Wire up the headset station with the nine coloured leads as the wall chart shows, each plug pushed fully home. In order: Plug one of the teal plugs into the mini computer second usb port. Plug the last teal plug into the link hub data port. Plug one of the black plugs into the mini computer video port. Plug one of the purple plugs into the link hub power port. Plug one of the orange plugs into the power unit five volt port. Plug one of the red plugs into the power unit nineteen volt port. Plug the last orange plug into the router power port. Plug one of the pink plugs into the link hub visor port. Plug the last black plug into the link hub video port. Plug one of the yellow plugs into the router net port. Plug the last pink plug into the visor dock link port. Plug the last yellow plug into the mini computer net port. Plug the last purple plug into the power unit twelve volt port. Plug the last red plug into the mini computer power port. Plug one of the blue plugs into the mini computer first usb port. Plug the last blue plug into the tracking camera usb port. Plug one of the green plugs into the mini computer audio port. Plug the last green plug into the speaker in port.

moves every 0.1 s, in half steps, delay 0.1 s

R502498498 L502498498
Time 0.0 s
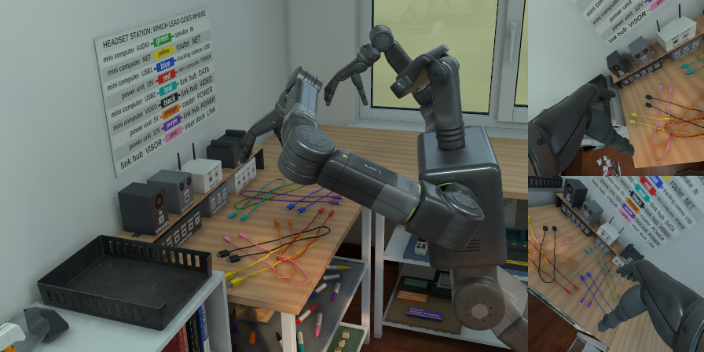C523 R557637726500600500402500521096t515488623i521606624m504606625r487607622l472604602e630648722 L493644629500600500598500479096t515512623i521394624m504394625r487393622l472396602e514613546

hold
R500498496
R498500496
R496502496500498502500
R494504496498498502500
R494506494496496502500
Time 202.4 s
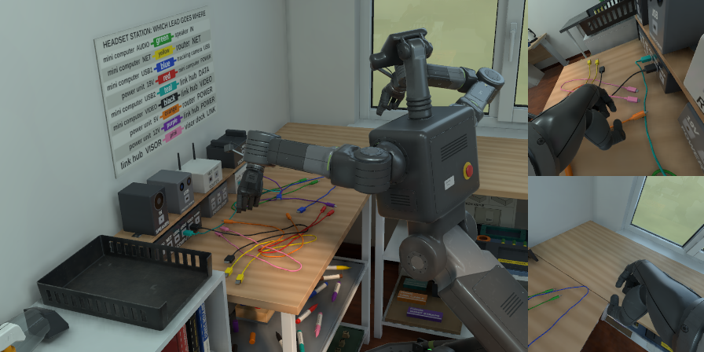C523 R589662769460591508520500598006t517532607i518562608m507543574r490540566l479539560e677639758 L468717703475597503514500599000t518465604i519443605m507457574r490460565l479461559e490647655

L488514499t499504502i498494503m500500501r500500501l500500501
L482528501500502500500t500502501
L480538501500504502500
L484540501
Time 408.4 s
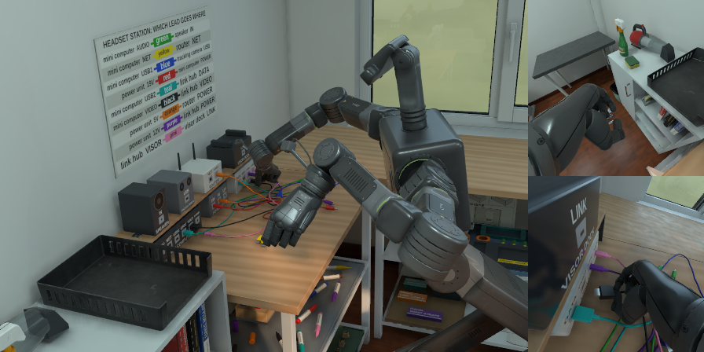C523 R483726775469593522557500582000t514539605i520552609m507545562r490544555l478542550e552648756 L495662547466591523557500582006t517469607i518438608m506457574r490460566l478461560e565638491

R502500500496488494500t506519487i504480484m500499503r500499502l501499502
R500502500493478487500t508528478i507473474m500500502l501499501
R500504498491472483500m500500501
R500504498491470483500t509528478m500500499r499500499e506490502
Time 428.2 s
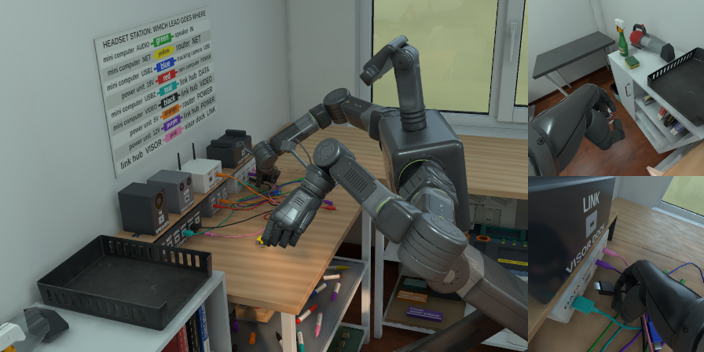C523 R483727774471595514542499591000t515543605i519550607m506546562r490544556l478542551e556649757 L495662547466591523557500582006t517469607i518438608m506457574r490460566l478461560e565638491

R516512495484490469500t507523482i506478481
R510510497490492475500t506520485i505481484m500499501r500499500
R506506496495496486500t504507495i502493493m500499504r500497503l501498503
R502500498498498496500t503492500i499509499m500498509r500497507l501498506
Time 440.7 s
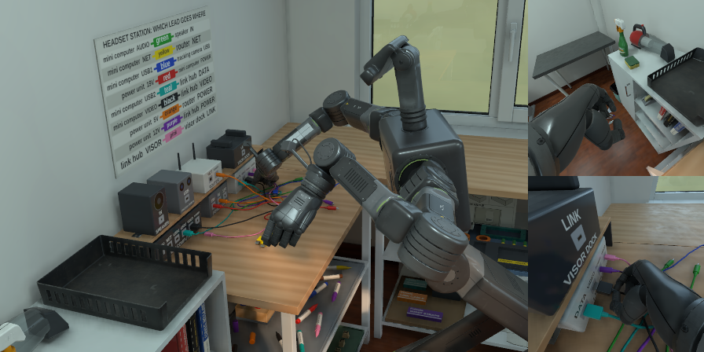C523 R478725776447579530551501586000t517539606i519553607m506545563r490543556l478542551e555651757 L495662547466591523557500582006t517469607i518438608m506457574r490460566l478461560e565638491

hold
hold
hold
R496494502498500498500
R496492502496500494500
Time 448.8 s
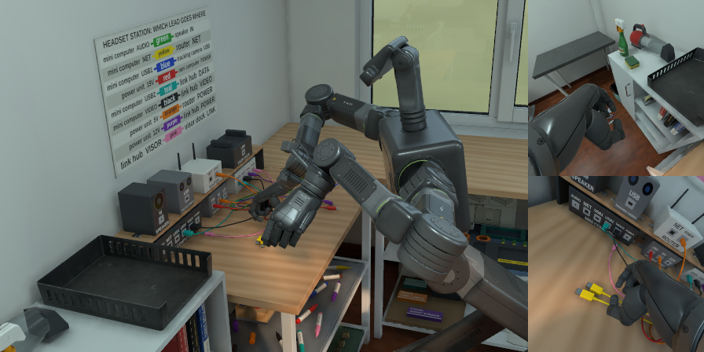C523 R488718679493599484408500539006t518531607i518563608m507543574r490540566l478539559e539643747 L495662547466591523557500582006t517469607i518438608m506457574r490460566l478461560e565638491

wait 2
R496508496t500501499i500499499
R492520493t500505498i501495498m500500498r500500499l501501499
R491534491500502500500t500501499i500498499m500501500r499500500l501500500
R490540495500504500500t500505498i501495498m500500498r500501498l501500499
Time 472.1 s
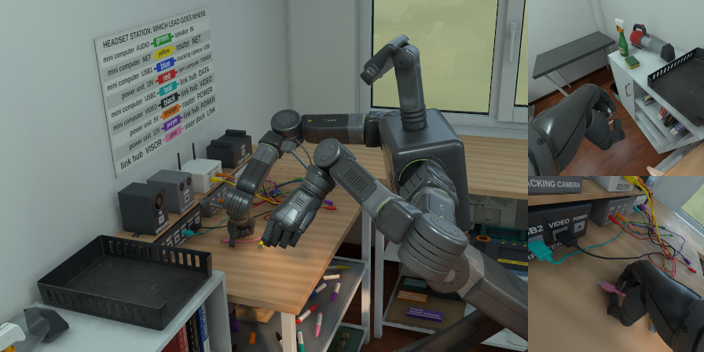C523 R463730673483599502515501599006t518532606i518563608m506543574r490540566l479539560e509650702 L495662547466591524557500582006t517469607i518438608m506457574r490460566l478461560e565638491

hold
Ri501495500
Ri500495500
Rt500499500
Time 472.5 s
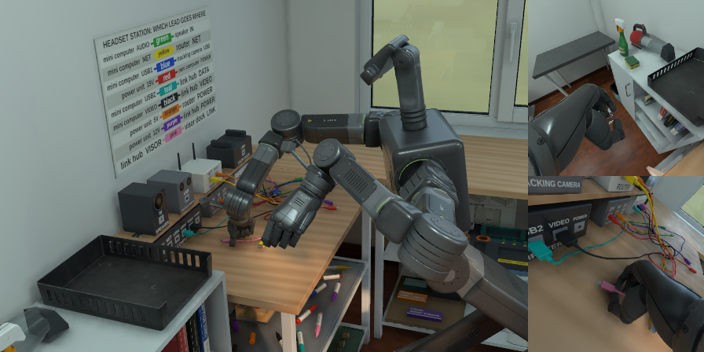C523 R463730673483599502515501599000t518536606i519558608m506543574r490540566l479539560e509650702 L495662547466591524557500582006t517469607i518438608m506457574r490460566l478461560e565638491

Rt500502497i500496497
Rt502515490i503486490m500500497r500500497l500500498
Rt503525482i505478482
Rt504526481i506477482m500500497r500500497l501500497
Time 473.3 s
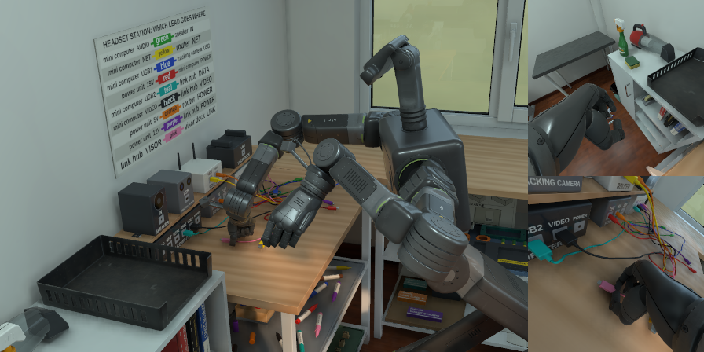C523 R463730673483599502515501599000t518539605i519553606m507543569r490540561l479540556e509650702 L495662547466591523557500582006t517469607i518438608m506457574r490460566l478461560e565638491

Rt502513492i503487492m500500497l500500498
Rt502514492m500500497r500501497l500501498
hold
Rm500501498l500501498
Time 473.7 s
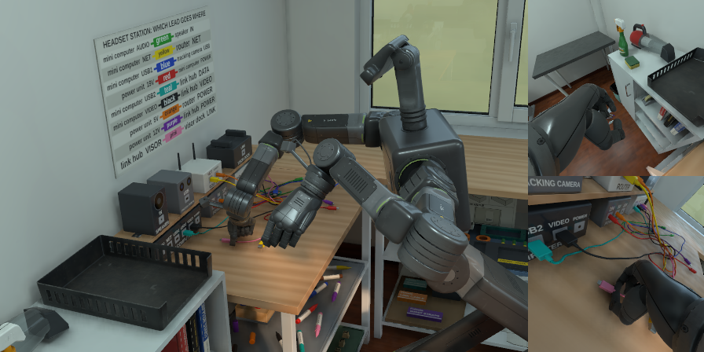C523 R463730673483599502515501599000t517539606i519553607m507543565r490540558l478540553e509650702 L495662547466591524557500582006t517469607i518438608m506457574r490460566l478461560e565638491

hold
Rm500501498r500501499
hold
R502494500
R502486500r499501499
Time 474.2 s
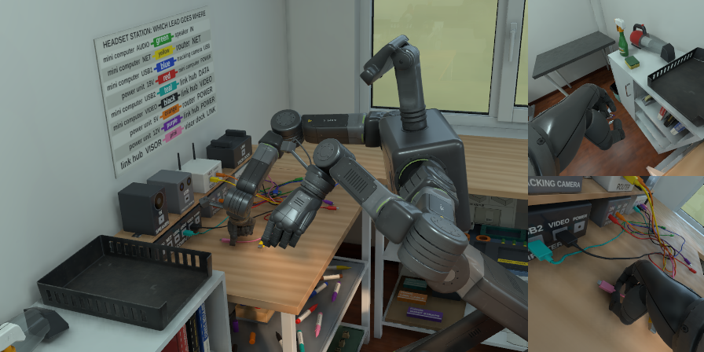C523 R463730673483599502515501599000t517539606i519553607m507545563r490542556l478541551e509650702 L495662547466591524557500582006t517469607i518438608m506457574r490460566l478461560e565638491

R502476502
R502466504
R511460513
R524454524
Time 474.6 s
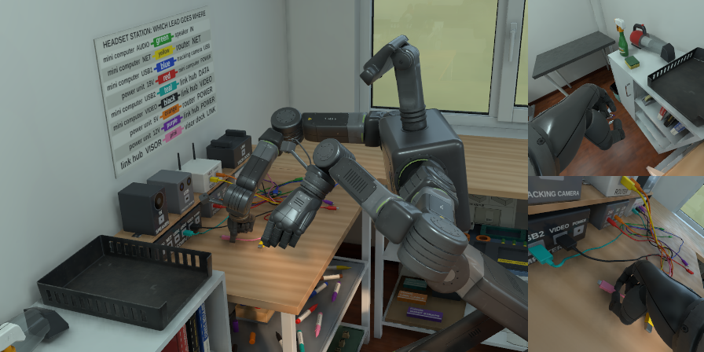C523 R463726673483599502515501599000t517539606i519553608m507545562r490542556l478541551e510646704 L495662547466591524557500582006t517469607i518438608m506457574r490460566l478461560e565638491

R539446539
R546436552500502500500
R552432560500504502500t502516490i503485490r500501500
R555432566502506504500t503519488i504482488
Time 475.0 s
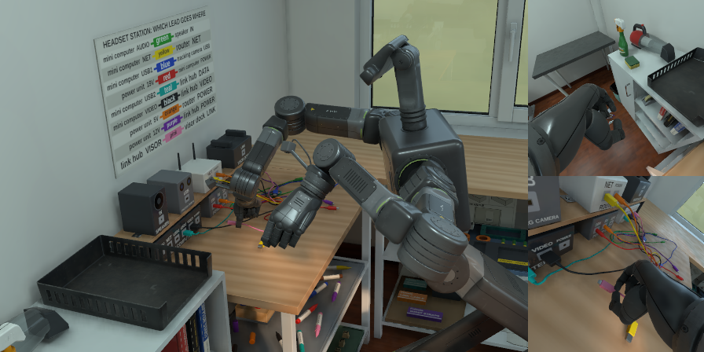C523 R469716679483598502516501599000t517539606i519553608m507545562r490542556l478541551e513640713 L495662547466591524557500582006t517469607i518438608m506457574r490460566l478461560e565638491

R557436574502508504500t504521486i505480485e551452574
R556444582502510504500t504524483i505477482e557442568
R552454586500512506500t505526479i506475478e565452571
R549460592501512508500t505529476i507474475e569472573
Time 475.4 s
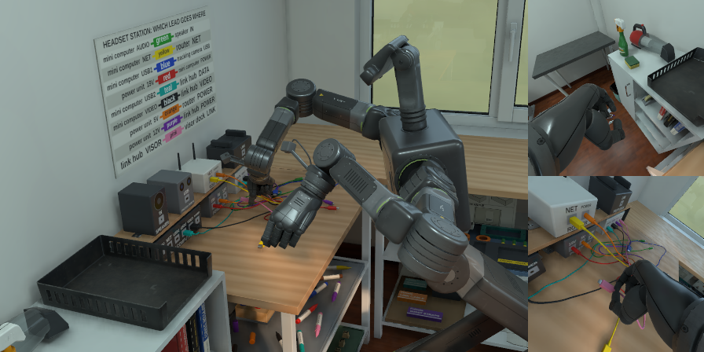C523 R481703696479598504521501598000t517539606i519553608m507545562r490543556l478541551e526628731 L495662547466591524557500582006t517469607i518438608m506457574r490460566l478461560e565638491

R547470598502512506500t505526479i506475478e577490576
R541476601504512506500t504524483i505477482m500501499r500500499l500501499e577498570
R534480607502512506500t503520486i504480485m500501498r500501498e583508568
R528482606503512508500t503518488i504482487m500501499
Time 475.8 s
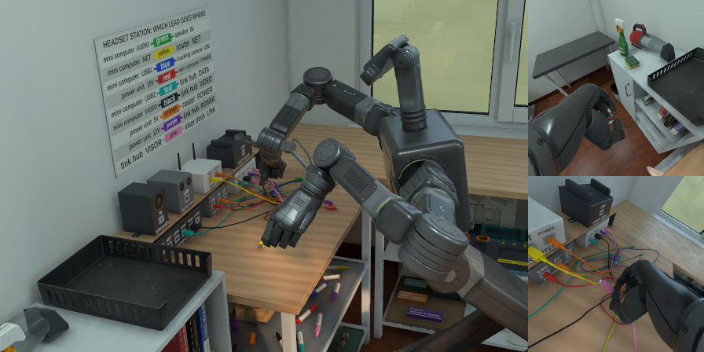C523 R489697715474596506529501596000t517539606i519553609m507545562r490543556l478542551e542627746 L495662547466591524557500582006t517469607i518438608m506457574r490460566l478461560e565638491

R522486608503514508500
R516490607503514508500t503517489i504483488
R508494611504512506500t502516490i503485489m500500501r500500501
R504496611504510506500
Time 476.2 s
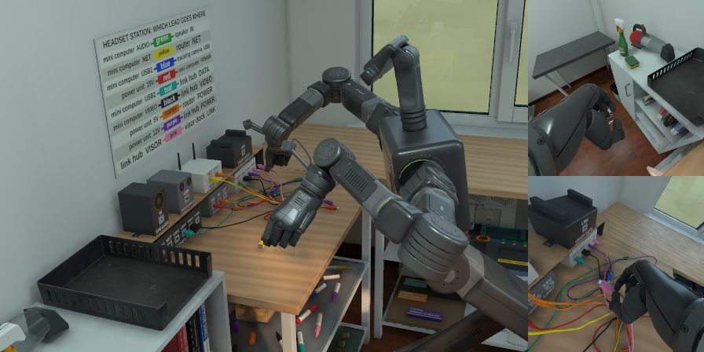C523 R493695734471595509536502593000t517539607i519553609m507546561r490544554l478542550e554631754 L495662547466591524557500582006t517469607i518438608m506457574r490460566l478461560e565638491

R498498612504510506500
R494500610504510506500t503519488i504482487
R486504609504510506500t503521485i504480484
R478510605504508506500t504524482i505477481m500499501l501499501
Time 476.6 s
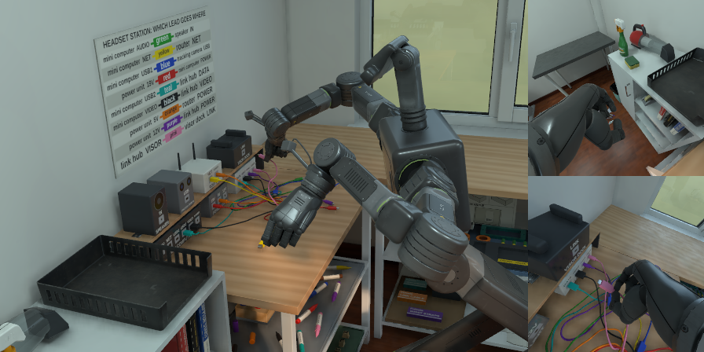C523 R492695759468594514543502590000t517539607i519553609m507546562r490544555l478542550e567637760 L495662547466591523557500582006t517469607i518438608m506457574r490460566l478461560e565638491

R467516590t505526480i506475479
R459524569t506528477i507474476e478512496 Le500498500
R457526543t506529475i507473474
R460524521
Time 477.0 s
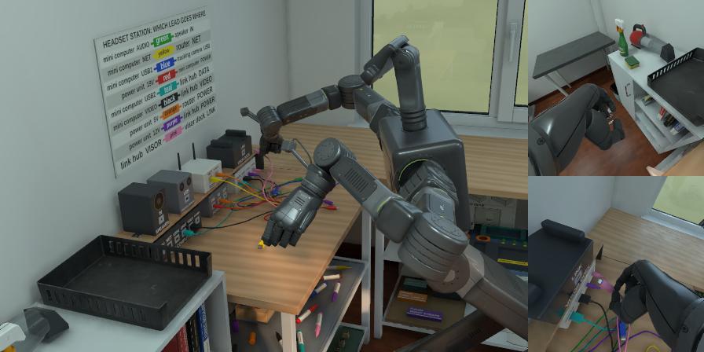C523 R485699776466593515546502589000t517540607i519553609m507545563r490544556l478541551e564640760 L495662547466591523557500582006t517469607i518438608m506457574r490460566l478461560e565638491

R471512506
R484504501t505528476i507473475
R494498500t504525481i506476480m500501499r500500499l500501499
R498498500t504521485i505479484m500501498r500501498
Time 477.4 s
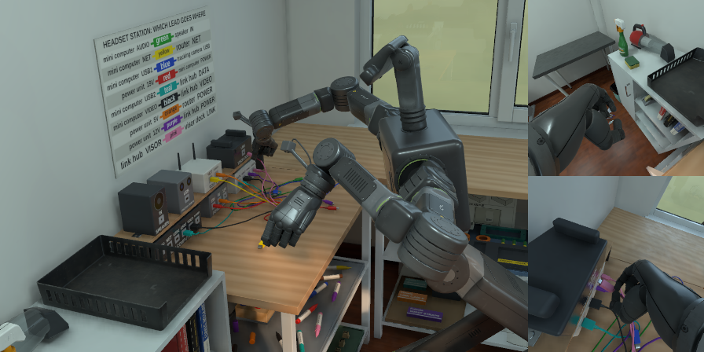C523 R480702778466593516546502589000t517540607i519553609m507545563r490544556l478541551e560639759 L495662547466591523557500582006t517469607i518438608m506457574r490460566l478461560e565638491

Rt503517488i504482487
Rt503515490i504484489r500500499
hold
hold
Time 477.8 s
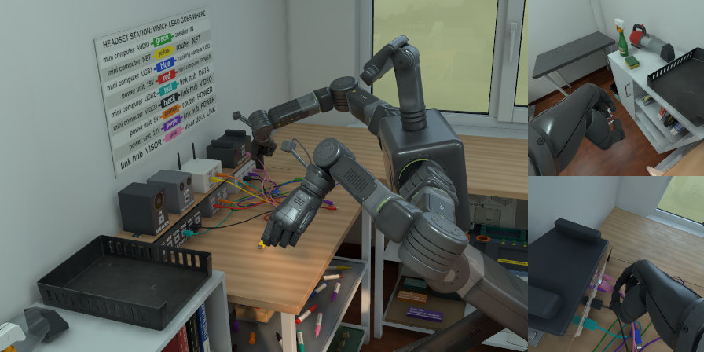C523 R480702778466593516546502589000t517539607i519553609m507546561r490544554l478542550e560639758 L495662547466591523557500582006t517469607i518438608m506457574r490460566l478461560e565638491

Rm500500501r500499501l500500501
hold
R502496496
hold
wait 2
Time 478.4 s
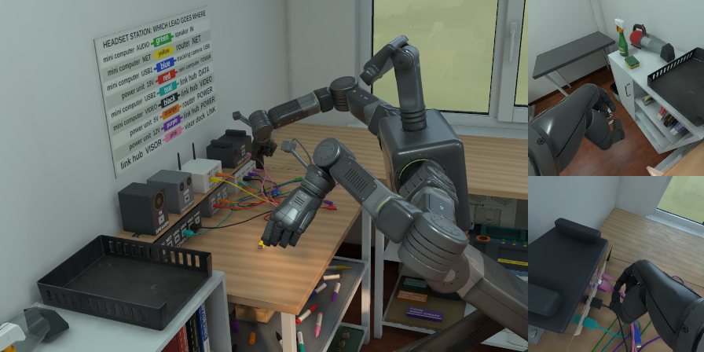C523 R480702778466593516546502589000t517539607i519553609m507546562r490543555l478542551e560639759 L495662547466591523557500582006t517469607i518438608m506457574r490460566l478461560e565638491

R500498500500496500500
R500498502498492502500
R498498502498490502500
R498496502498490502500
hold
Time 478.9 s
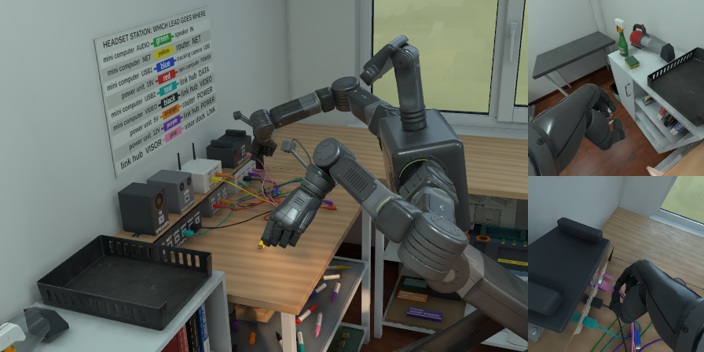C523 R480702778464593513541503591000t517539607i519553609m507546562r490543555l478542551e562640759 L495662547466591523557500582006t517469607i518438608m506457574r490460566l478461560e565638491

R500498500500496500500
R502498498
hold
hold
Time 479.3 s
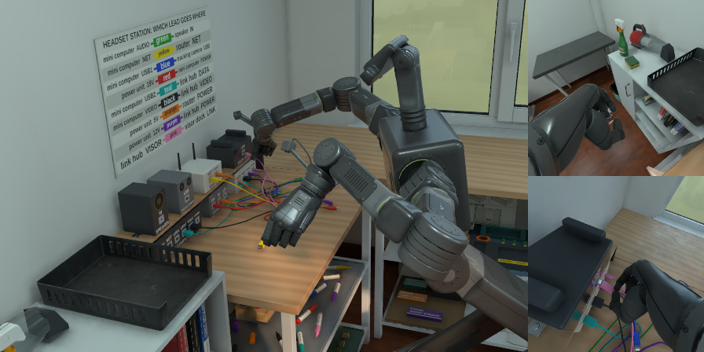C523 R479702778464593512539503592000t517539607i519553609m507546562r490543555l478542551e563640759 L495662547466591523557500582006t517469607i518438608m506457574r490460566l478461560e565638491

hold
R500496500498502496500
R500494498499504490500
R500494498497506488500
R500494496499506488500
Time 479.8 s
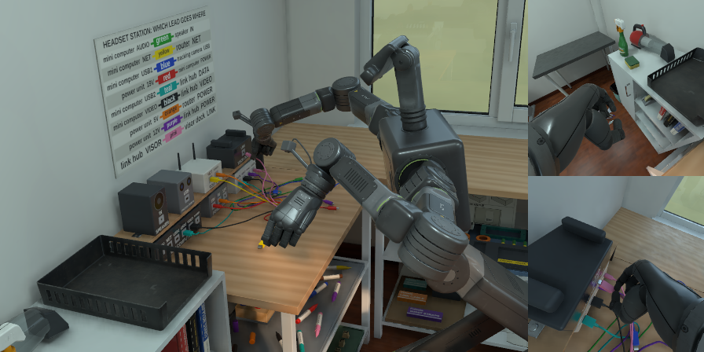C523 R480701778467594511540503592000t517539607i519553609m507546562r490543555l478542551e561640759 L495662547466591523557500582006t517469607i518438608m506457574r490460566l478461560e565638491

R500496500499504492500
R498498500
R498498502
R498498500
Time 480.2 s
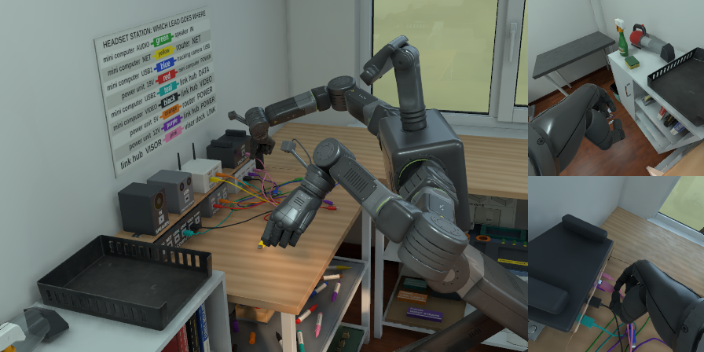C523 R479701778473596511543501590000t517539607i519553609m507546562r490543555l478542551e558639757 L495662547466591523557500582006t517469607i518438608m506457574r490460566l478461560e565638491

R498496500
hold
hold
R498494498m500499501
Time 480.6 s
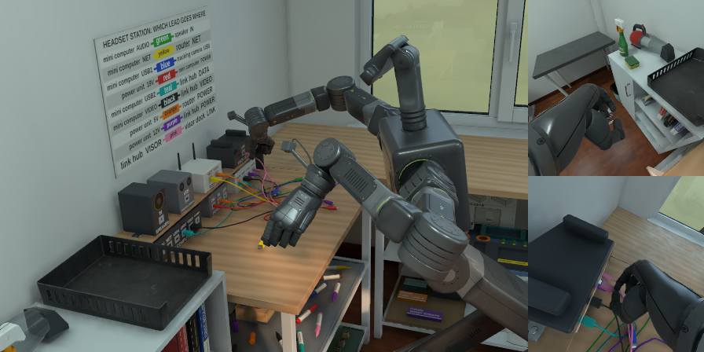C523 R479701778473596511543501590000t517539607i519553609m507546562r490543555l478542551e558639757 L495662547466591523557500582006t517469607i518438608m506457574r490460566l478461560e565638491

Rt503518489i504483488
R498494498t504520486i505480485
R498494500t503517489i504483488
Rt504520486i505480485
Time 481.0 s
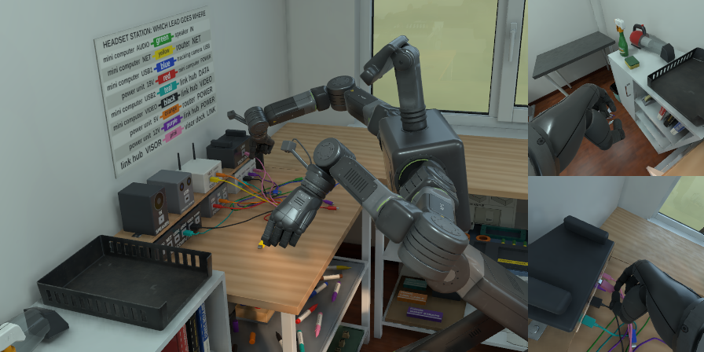C523 R479701778473596511543501590000t517539607i519553609m507545563r490543555l478542551e558638757 L495662547466591523557500582006t517469607i518438608m506457574r490460566l478461560e565638491

R496494500t504523483i505478482
R496492502t505525480i506476479
R496490502t505528477i507474476
R494486504t506530474i507472473
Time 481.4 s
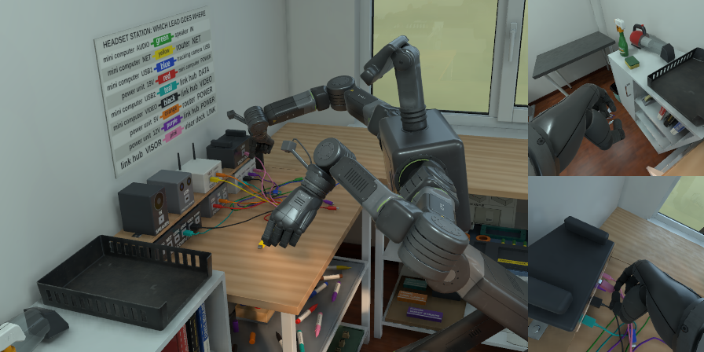C523 R479700778473596511543501590000t517539607i519553609m507545563r490543555l478542551e557638757 L495662547466591523557500582006t517469607i518438608m506457574r490460566l478461560e565638491

R494484504
R492482505502500504500
R492482505
R492482505502500504500
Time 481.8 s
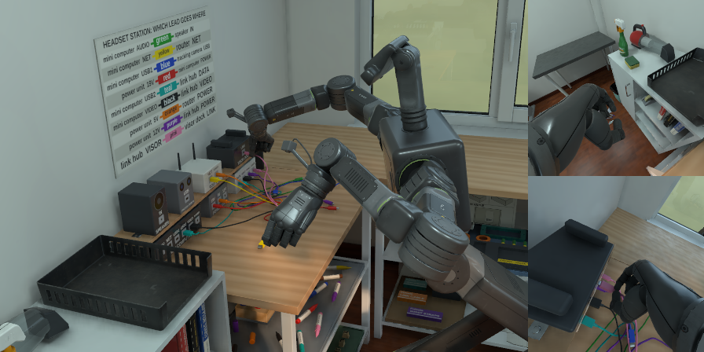C523 R479698778473596511543501590000t516541607i519554609m507545563r490543555l478542551e558638757 L495662547466591523557500582006t517469607i518438608m506457574r490460566l478461560e565638491

hold
hold
hold
hold
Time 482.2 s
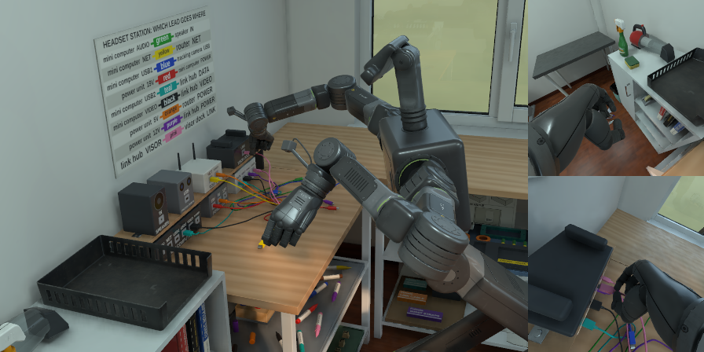C523 R478697779472595512543501590000t514541608i519554609m507545563r490543555l478542551e558638757 L495662547466591523557500582006t517469607i518438608m506457574r490460566l478461560e565638491

hold
hold
hold
hold
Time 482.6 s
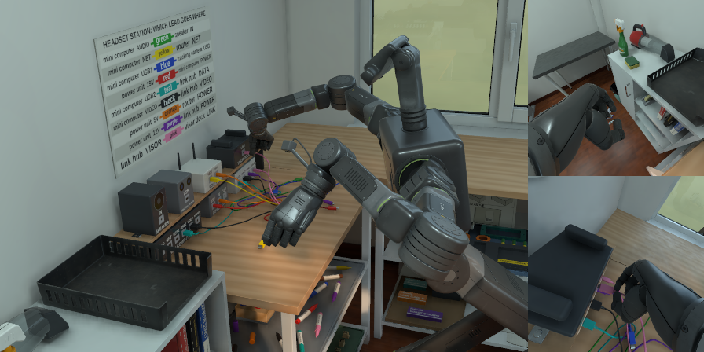C523 R478697779472595512543501590000t514541608i519554609m507545563r490543555l478542551e558638757 L495662547466591523557500582006t517469607i518438608m506457574r490460566l478461560e565638491

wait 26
R492492497
hold
hold
hold
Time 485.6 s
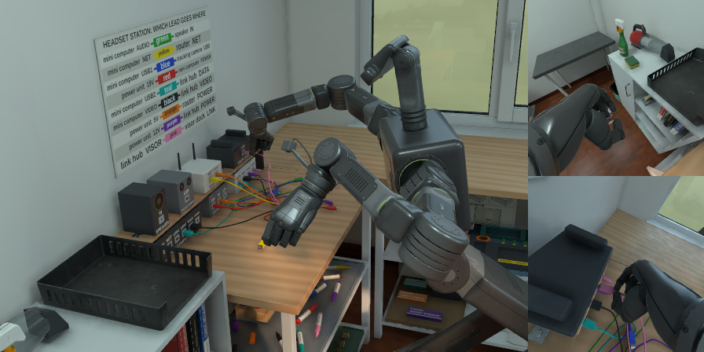C523 R478697779472595512543501590000t514541608i519555609m507545563r490543555l478542551e558638757 L495662547466591523557500582006t517469607i518438608m506457574r490460566l478461560e565638491

hold
hold
hold
hold
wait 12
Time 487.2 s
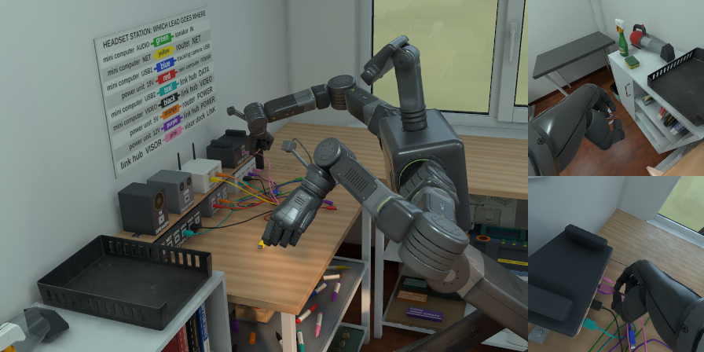C523 R478697779472595512543501590000t514541608i519555609m507545563r490543555l478542551e558638757 L495662547466591523557500582006t517469607i518438608m506457574r490460566l478461560e565638491

hold
R488492497504498506500
R484492497503498508500
R482492497505498512500
R480492499507498515500
R482492499505498512500
